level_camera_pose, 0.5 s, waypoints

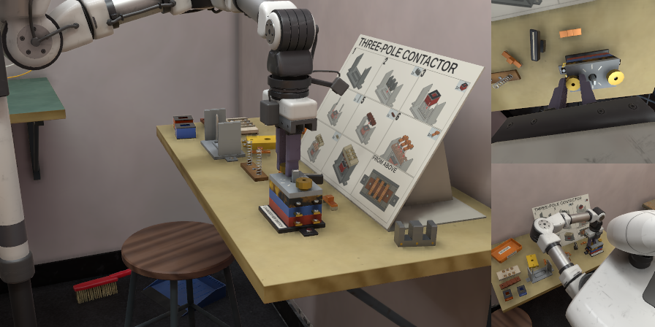R 70 344 993, 0 100 0, 37 0 -93, 24. Base. Camera 424, 0 32 95, 100 0 0
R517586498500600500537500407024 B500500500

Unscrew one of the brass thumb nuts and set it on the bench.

R517586498500600500598500483034
